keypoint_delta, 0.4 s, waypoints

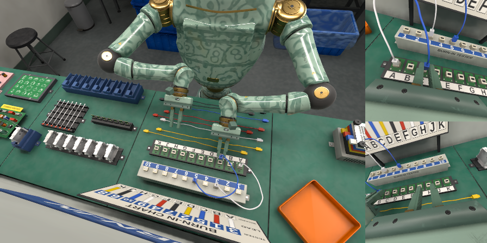R -92 677 390, -20 58 -79, -97 1 25, 21. L 93 746 280, -21 58 -79, -97 0 25, 13. Base. Camera 818, -8 86 51, 100 9 0

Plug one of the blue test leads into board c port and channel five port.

R499500499500500501500499501 L498508492511500498487500504 B500500500
